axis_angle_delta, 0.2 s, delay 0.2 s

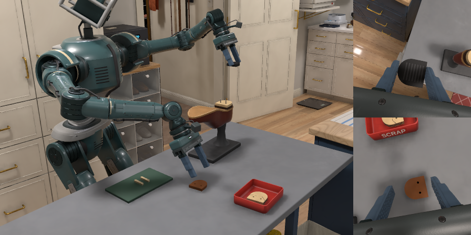R 630 -223 65, 50 -4 -87, -10 -99 -2, 69. L 530 339 294, 47 -7 -88, -16 -99 0, 48. Base. Camera 1161 -1303 687, -46 82 -34, 88 48 -3

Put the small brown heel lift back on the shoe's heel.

right position: 0.0 0.0 -2.3; rotation: -0.99 -0.13 0.01 0.5
left position: 0.0 0.0 0.0; gripper: 3.8
base: 0.0 0.0 0.0
